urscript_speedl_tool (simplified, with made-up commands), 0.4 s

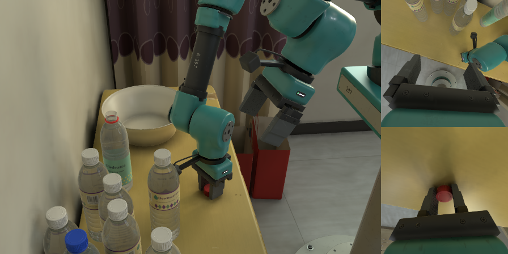R 54 684 741, 0 100 0, -60 0 80, 32. L 129 391 599, -47 87 -14, -25 2 97, 94. Camera 699, 0 56 83, 100 0 0

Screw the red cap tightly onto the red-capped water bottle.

right: speedl(in_tool([0.001, 0.000, -0.035, 0.00, 0.00, -0.01]), a=5)
right: rq_move(255)
left: speedl(in_tool([0.000, 0.000, 0.000, 0.00, 0.00, 0.00]), a=5)
left: rq_move(0)
